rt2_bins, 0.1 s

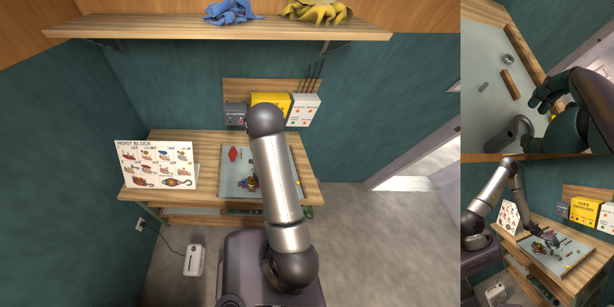R 493 -98 99, 14 -25 -96, 63 -73 28, 33, tips 15 23 124, 24 70 126, 6 70 125, -10 40 66, -21 39 60. Base. Camera 19 157 864, 63 2 -78, 3 -100 0

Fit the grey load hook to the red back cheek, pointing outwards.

0 128 129 126 145 135 106 167 128 128 128 128 128 128 128 128 128 128 128 128 128 128 128 128 128 128
